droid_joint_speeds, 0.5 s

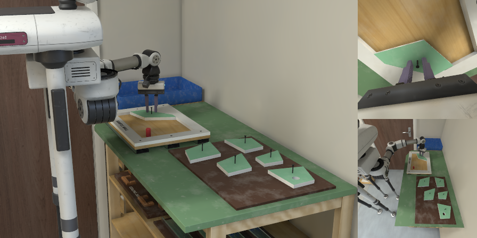R joints -98 92 88 75 89 92 129, 544 536 67, -1 1 -100, -96 28 1, 24. Torso joints 630. Base. Camera 22 -1574 729, 28 91 -31, 96 -29 -1

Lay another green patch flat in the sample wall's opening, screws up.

[0.08, 0.12, -0.09, 0.20, -0.11, 0.10, -0.30, 0.78, 0.000, 0.000, 0.000, 0.000]
